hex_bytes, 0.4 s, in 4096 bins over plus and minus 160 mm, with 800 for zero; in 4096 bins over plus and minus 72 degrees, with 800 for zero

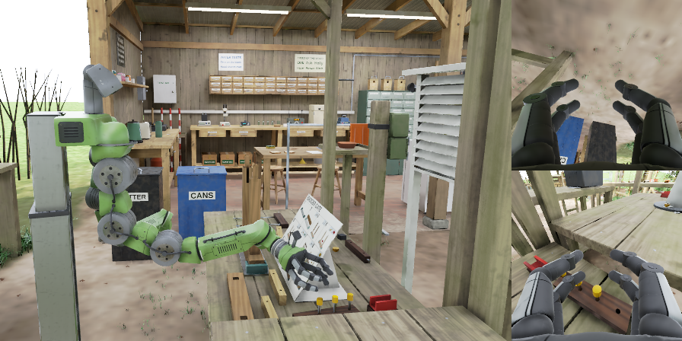R 195 519 1109, 69 31 -65, -69 -1 -73, 39, tips 19 -27 147, 18 28 147, -18 27 147, -18 -27 147. L -441 816 1986, -1 94 35, -94 11 -33, 52, tips 19 34 146, 18 -34 146, -18 -34 146, -18 34 146. Base. Camera 1364, 0 18 98, 100 -1 0

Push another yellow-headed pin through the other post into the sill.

6E57EC84C800800800B1580080080080080080080080080080080080080080080080080080094F800800800800800800800800800800800800800800800
